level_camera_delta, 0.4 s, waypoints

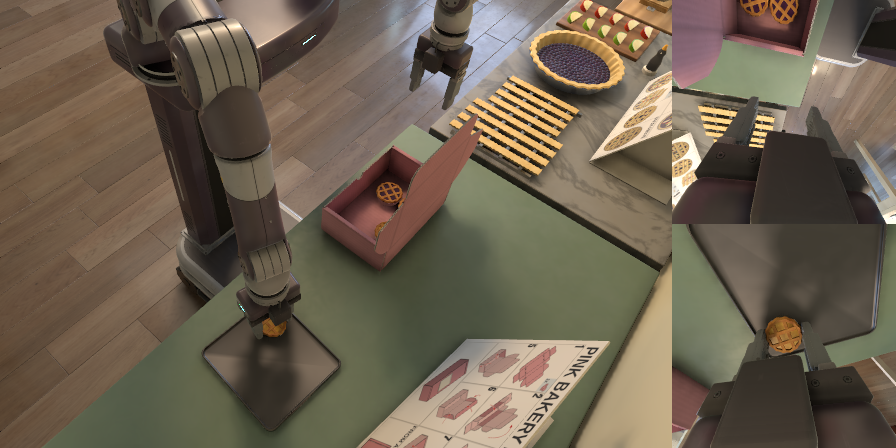R -58 851 395, 0 100 1, -82 1 -57, 49. L 242 675 827, 0 100 1, -77 -1 64, 70. Base. Camera 876, 6 81 58, 100 -7 0

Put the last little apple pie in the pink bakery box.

R509469514500500500497 L500500500 B501501500
